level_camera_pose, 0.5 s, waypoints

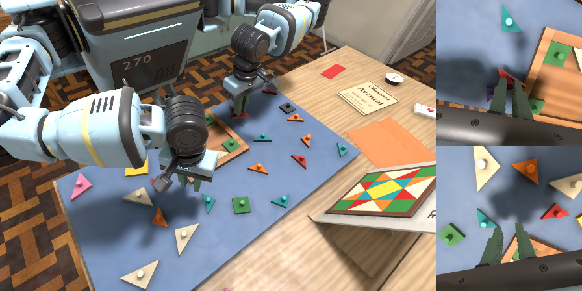R -45 493 277, -1 100 0, -97 -1 25, 22. L 88 482 533, 0 100 0, -79 0 -62, 11. Base. Camera 578, 3 78 63, 100 -4 0
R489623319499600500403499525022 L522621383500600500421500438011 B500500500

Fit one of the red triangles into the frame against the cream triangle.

R487624296499600500403499524022 L512621370500600499450500413000 B501499500
